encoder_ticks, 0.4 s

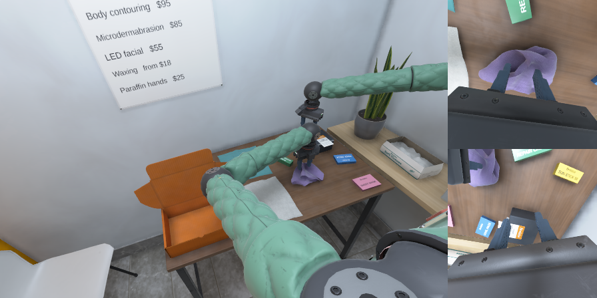R joints 83 52 -97 96 83 -78 -67, 815 -332 182, 0 0 -100, 93 37 0, 48. L joints 63 6 -88 85 63 -87 74, 692 -230 63, 0 0 -100, -8 -100 0, 44. Torso joints 810. Base. Camera 100 354 856, 74 -22 -64, -38 -92 -12
2988,2636,946,3136,2998,1163,1286,48,2769,2111,1052,3011,2768,1059,2894,44,810,0,0,2048

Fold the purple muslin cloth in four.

2988,2636,946,3136,2998,1163,1286,48,2791,2129,1065,3075,2790,1023,2929,44,810,0,0,2048
